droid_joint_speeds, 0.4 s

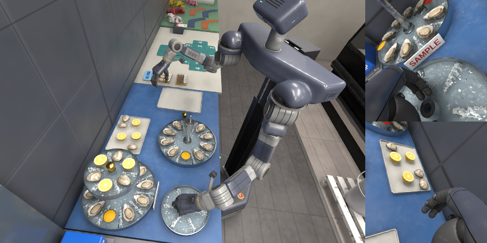R joints 97 52 -68 109 71 -85 -21, 393 -389 187, 0 0 -100, 94 34 0, 59, tips 15 10 124, 24 83 125, 6 83 125, -10 40 66, -21 39 60. L joints 55 17 -31 92 37 -82 -49, 468 312 36, 0 0 -100, -88 48 0, 41, tips 15 -18 124, 23 -75 125, 6 -75 125, -10 -40 66, -21 -39 60. Torso joints 609. Base. Camera 632 580 910, -27 -63 -73, -94 32 6

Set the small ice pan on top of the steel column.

[0.00, 0.00, 0.00, 0.00, 0.00, 0.00, 0.00, 0.39, 0.000, 0.000, 0.000, 0.000, 0.000, 0.000, 0.000, 0.000, 0.000, 0.000, 0.000, 0.000, 0.000, 0.000, 0.000, 0.00, -0.01, 0.00, -0.02, 0.00, 0.03, -0.02, 0.73, 0.000, -0.014, 0.000, 0.000, 0.018, 0.000, 0.000, 0.014, 0.000, 0.000, 0.000, 0.000, 0.000, 0.000, 0.000, 0.000, 0.000, 0.000, 0.000]
